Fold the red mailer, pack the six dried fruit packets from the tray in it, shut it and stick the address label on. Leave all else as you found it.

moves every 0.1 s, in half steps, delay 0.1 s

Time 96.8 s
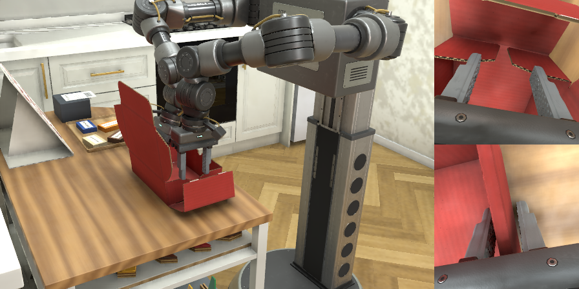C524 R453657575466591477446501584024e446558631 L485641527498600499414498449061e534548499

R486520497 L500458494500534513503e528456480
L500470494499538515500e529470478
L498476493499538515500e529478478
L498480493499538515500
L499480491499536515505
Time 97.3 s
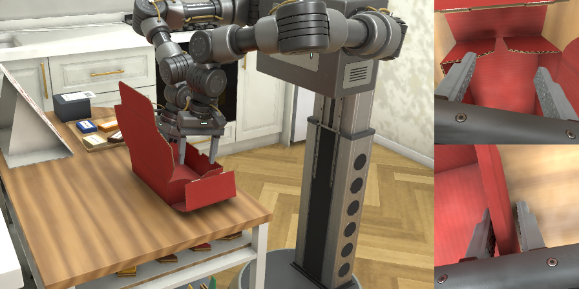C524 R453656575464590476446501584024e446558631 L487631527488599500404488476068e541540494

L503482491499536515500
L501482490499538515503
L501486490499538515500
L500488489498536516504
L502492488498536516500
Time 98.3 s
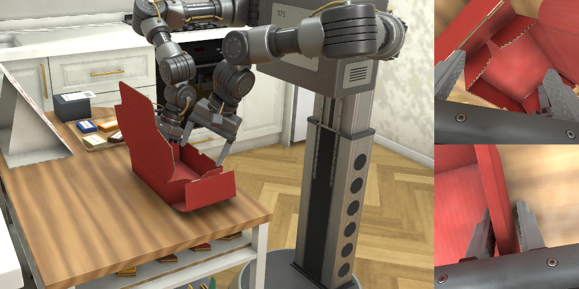C524 R453656575464590477447500585024e446558631 L490624521464593512415462536091e561540479

L508518471496534522500
L507518468498532523506
L508522471498532523500
L506526472498532523506
L504538478497532520500
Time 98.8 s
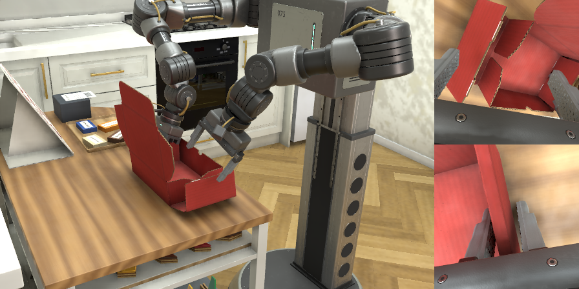C524 R453656575464590477447500585024e446558631 L492627515452585521437449559104e577547472

L498550487498528518500
L490556503498518512500
L485556512500508506500e484534503
L487538512
hold
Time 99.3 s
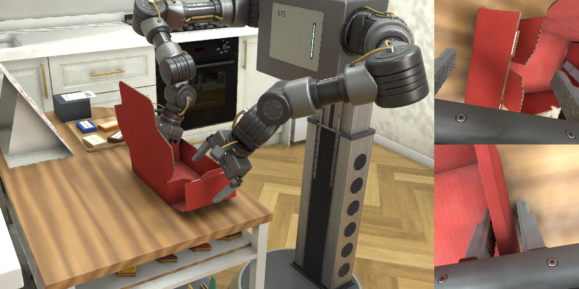C524 R453656575464590477447500585024e446558631 L492638514446579530456444570110e581558470

hold
hold
hold
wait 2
L492504497
L491506497
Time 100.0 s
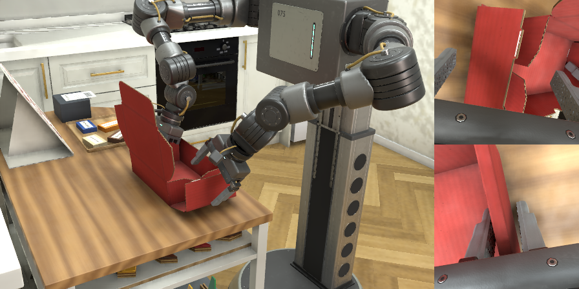C524 R453656575464590477447500585024e446558631 L492640514446579530457443570110e581559470

hold
hold
hold
L490530511
L483554524500498500500
L481554529
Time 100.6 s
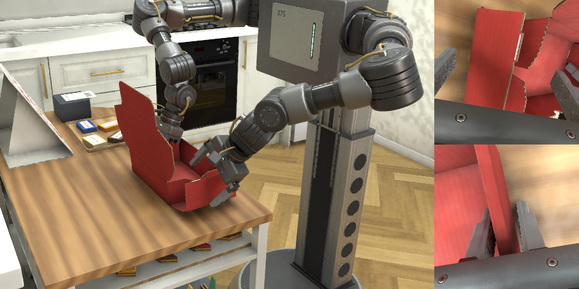C524 R453656575464590477447500585024e446558631 L491641515446579530457443570110e579560471

L481534523
L482510521
L483492519
L481466523
L477448530
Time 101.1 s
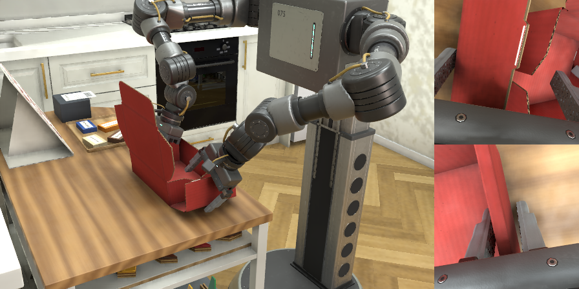C524 R453656575464590477447500585024e446558631 L487648521445578529456443570110e573565473

L471452539501500498500
L469468540501500498492e458474517
L470480536e460478516
L477486528500500500478
L482492521
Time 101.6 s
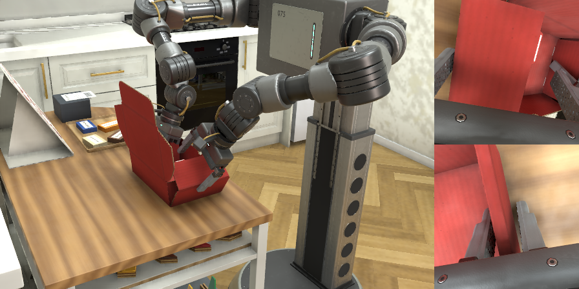C524 R453656575464590477447500585024e446558631 L482638530446579529455444570105e565558476

L486500514502500501479
L492508504
L497512497502500501477
L500514494
R490524499 L499514497500502500493
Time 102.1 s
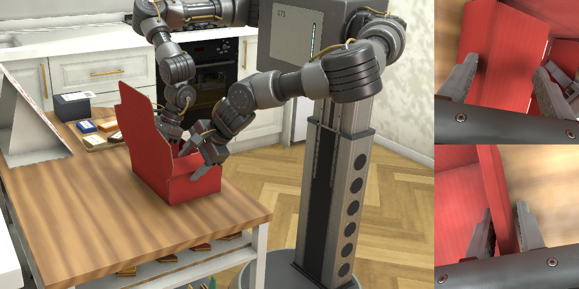C524 R453656575464590476446500584024e446558631 L480638531446579528455444570057e563558477

L498516499487500493500
L497516503475498487497
L494518504466496484500
R490524499 L495520502463496485500
L493526502462496487500
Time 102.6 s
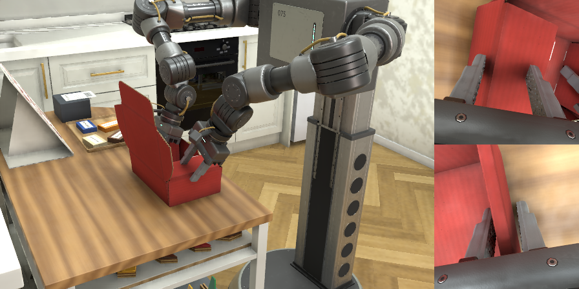C524 R453656575464590476446501584024e446558631 L481640531451586515451458577048e555554481

L494530500462496489500
R490524499 L494534500463496491500
L492536497464498494496e426498571
L491536495470498496500
L492536493478498496489
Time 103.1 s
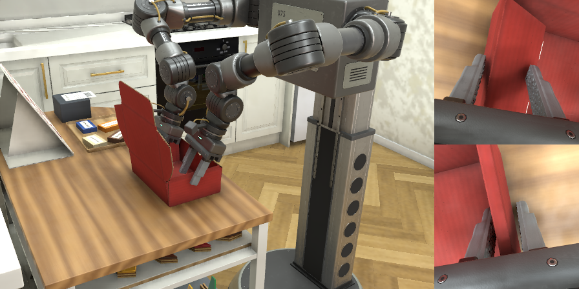C524 R453656575464590477447500585024e446558631 L481646531458590485446489584047e536550496

L494534494484500497500
L495532496491502495490
R489524500 L496526492495500496490
L498526493499500497490
L500524489501500498490
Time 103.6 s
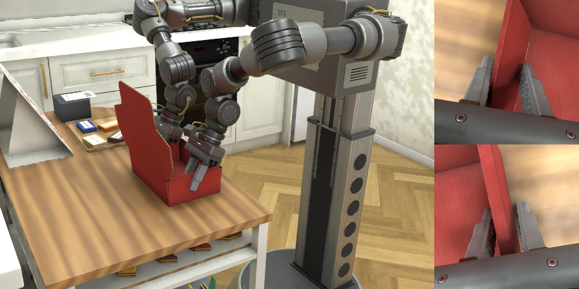C524 R453656575464590476446501584024e446558631 L481650529461588472446502584030e530552504

L500526487501498498490
L500524489502498501490
L498520493502498501491
L496518494500498500492
R490524499 L495516496501498498494
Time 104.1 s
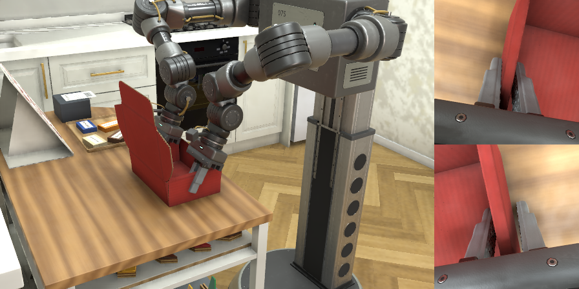C524 R453656575464590477447500585024e446558631 L482652527459588474446500584012e532554501

L494514498501498498495
hold
hold
hold
L494514500
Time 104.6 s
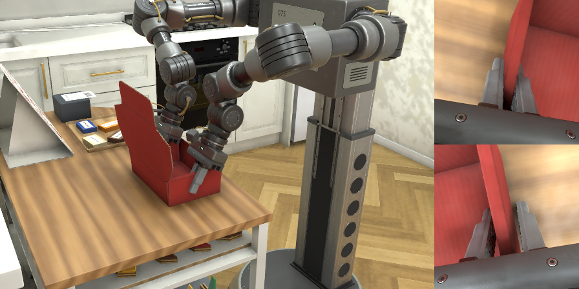C524 R453656575464590477447500585024e446558631 L482652527459588474446500584008e532554500

hold
L494514500501498498508
hold
R488524498497500509500
hold
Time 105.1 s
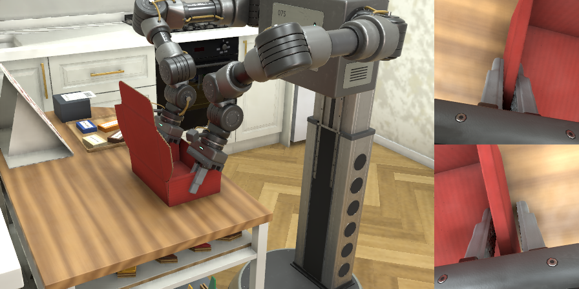C524 R453656575464590477447500585024e446558631 L482652527460588474446500584009e532554501

R486524497
hold
L494516500
L494522500
L494528500
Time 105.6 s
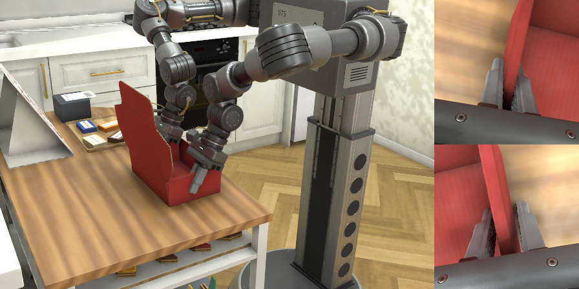C524 R453656575463590477446500584024e446558631 L482652527460588474446500584009e532554501

L494534500501500498508
L494538500
L494536500
R488528498 L494538498
R488530498 L492540499
